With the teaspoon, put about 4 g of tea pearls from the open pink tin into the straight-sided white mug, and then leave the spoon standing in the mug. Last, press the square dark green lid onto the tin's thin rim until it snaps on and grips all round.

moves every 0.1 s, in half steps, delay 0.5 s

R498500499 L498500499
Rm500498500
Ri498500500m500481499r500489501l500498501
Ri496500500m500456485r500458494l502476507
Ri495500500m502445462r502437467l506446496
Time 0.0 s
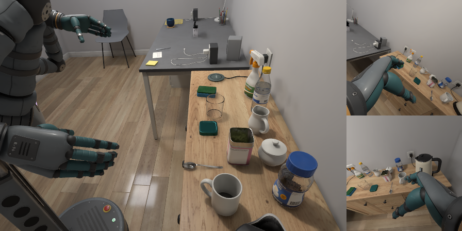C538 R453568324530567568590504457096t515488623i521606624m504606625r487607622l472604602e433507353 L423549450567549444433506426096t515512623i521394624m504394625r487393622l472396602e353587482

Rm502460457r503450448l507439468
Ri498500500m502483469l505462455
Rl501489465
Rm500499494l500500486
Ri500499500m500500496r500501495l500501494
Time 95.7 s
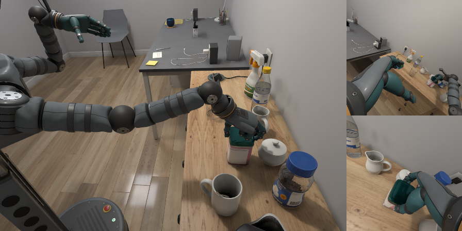C538 R549617373504598517599499485076t515503624i524593625m507593625r490543556l478542551e458586363 L423549450567548444433507426096t515512623i521394624m504394625r487393622l472396602e353587481

hold
hold
R494524500
R494514500
R494504500
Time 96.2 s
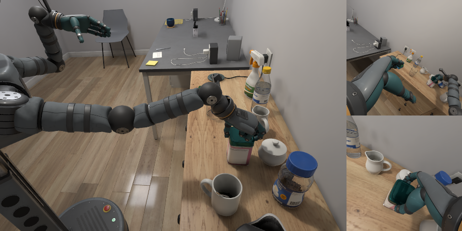C538 R549617373504598517599498485076t515502624i524593625m507593625r490543556l478542551e458586363 L423549450567548444433506426096t515512623i521394624m504394625r487393622l472396602e353588481

R494496500
R494496500
R494496500
hold
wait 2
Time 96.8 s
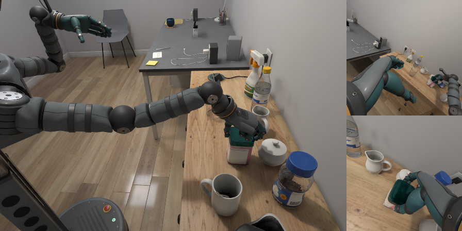C538 R549617373503599516599500485076t515503624i524593625m507593625r490543556l478542551e458586363 L424549450567549444433506426096t515512623i521394624m504394625r487393622l472396602e353587481

hold
R496496499
hold
hold
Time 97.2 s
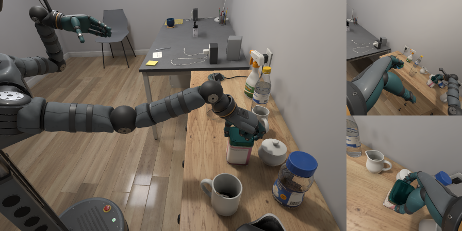C538 R548616374502599516599500485076t515503624i524593625m507593625r490543556l478542551e458586363 L423549450567549444433506426096t515512623i521394624m504394625r487393622l472396602e353587482

hold
R498498499
hold
R496498499
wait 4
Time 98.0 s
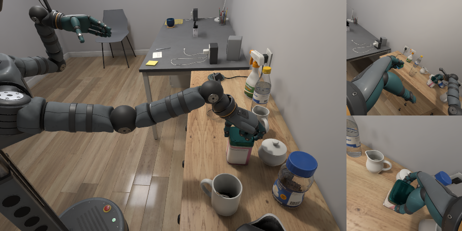C538 R548616373502599516599500485076t515503624i524593625m507593625r490543556l478542551e458586363 L423549450567549444433506426096t515512623i521394624m504394625r487393622l472396602e353587482

Rt501518500i499491501m500492500
Rt501500500i500499500m500499500
Rt500499500i500501500m500501500
Rt500499500i500502500m500502500
Rt500499500i500502500m500502500
Rt500498500i500503500m500503500
Rt500491500i500507500m500507500r500498503l501499503
Rt500487498m500510500r500499503
Rt500491498r500498506l501498506
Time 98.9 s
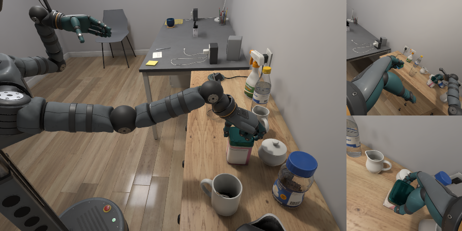C538 R548616373502599516599500485080t515500624i524595625m507595625r490543556l478542551e458586363 L423549450567549444433506426096t515512623i521394624m504394625r487393622l472396602e353587482

Rt500497499i500504499r500499504l500499504
Rl500500503
Rr500500502l500500502
Rr500500502
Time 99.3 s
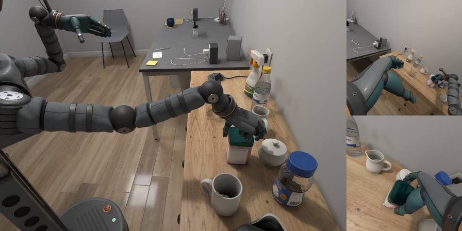C538 R548616373502599516599500485096t515491624i524602625m507602625r490542558l478541553e458586363 L423549450567549444433506426096t515512623i521394624m504394625r487393622l472396602e353587482

Rr500500502
Rr500500502l501500501
hold
hold
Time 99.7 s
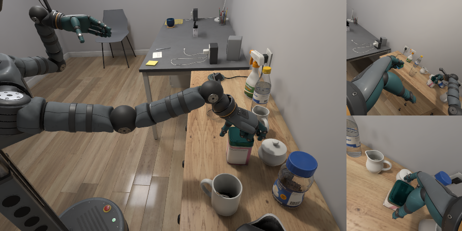C538 R548616373502599516599500485096t515487623i524606624m507606625r490541563l478540558e458586363 L423549450567549444433506426096t515512623i521394624m504394625r487393622l472396602e353587482

Rr500499501l500499501
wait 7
R496496499
R496492499
R496486499
R494474500
R489458499
R476450497
R458448493
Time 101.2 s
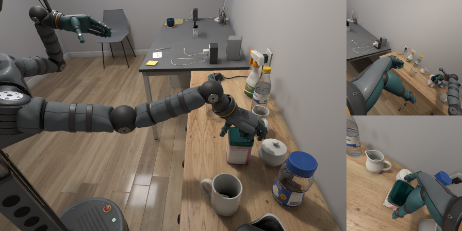C538 R548616373502599516599500485096t515487623i524606624m507606625r490540566l479539560e458586363 L423549450567549444433506426096t515512623i521394624m504394625r487393622l472396602e353587482

R443450492
R434452488
R438460489
R454472493
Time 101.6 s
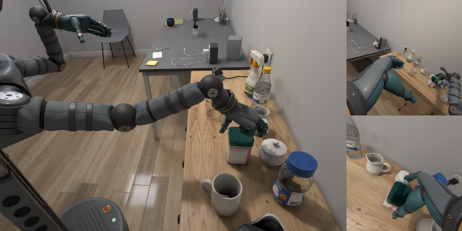C538 R546608373502599516599500485096t515487623i524606624m507606625r490540566l479539560e459584364 L423549450567549444433506426096t515512623i521394624m504394625r487393622l472396602e353587482

R474486495
R489494497
R496498499
hold
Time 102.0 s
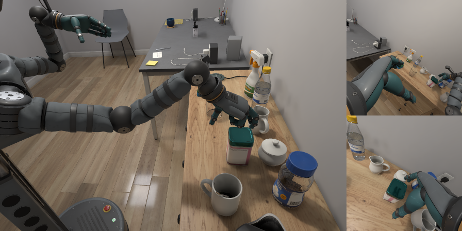C538 R534598371503599516599500485096t515488623i524606624m507606625r490540566l479539560e456590367 L423549450567549444433506426096t515512623i521394624m504394625r487393622l472396602e353587482

hold
hold
hold
R500500500
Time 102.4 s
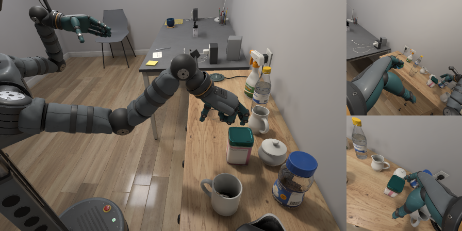C538 R531596370502599516599500485096t515488623i524606624m507606625r490540566l479539560e455591368 L423549450567549444433506426096t515512623i521394624m504394625r487393622l472396602e353587482

hold
hold
hold
hold
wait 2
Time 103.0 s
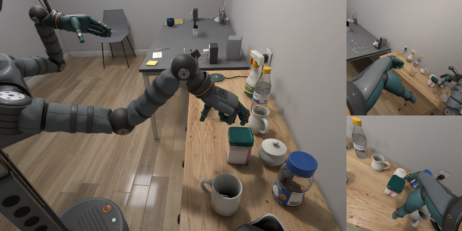C538 R531596371502599516599500485096t515488623i524606624m507606625r490540566l479539560e455591368 L423549450567549444433506426096t515512623i521394624m504394625r487393622l472396602e353587482

hold
hold
hold
hold
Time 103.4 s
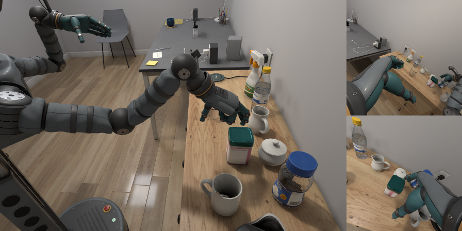C538 R531596371502599516599500485096t515488623i524606624m507606625r490540566l479539560e455591368 L423549450567549444433506426096t515512623i521394624m504394625r487393622l472396602e353587482

hold
hold
hold
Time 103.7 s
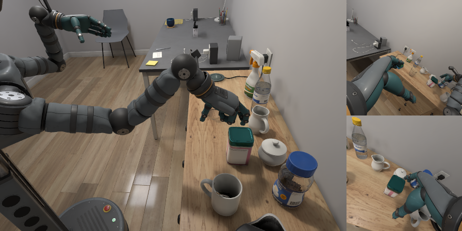C538 R531596371502599516599500485096t515488623i524606624m507606625r490540566l479539560e455591368 L423549450567549444433506426096t515512623i521394624m504394625r487393622l472396602e353587482

hold
hold
hold
hold
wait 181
done
